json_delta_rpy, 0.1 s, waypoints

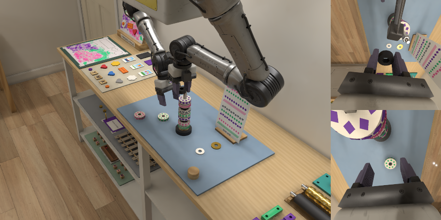R -92 -93 931, -2 26 -97, 100 7 0, 66. L -61 33 1062, 0 0 -100, -98 20 0, 35. Camera 592 902 1737, -45 -68 -58, -83 55 0

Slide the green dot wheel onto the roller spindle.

{"right": {"position": {"x": 5.5, "y": -28.2, "z": -40.0}, "rotation": {"roll": -9.3, "pitch": -0.7, "yaw": 0.0}}, "left": {"position": {"x": -25.0, "y": -19.8, "z": 10.0}, "rotation": {"roll": 0.0, "pitch": 0.0, "yaw": 0.1}, "grip": 0.34}}
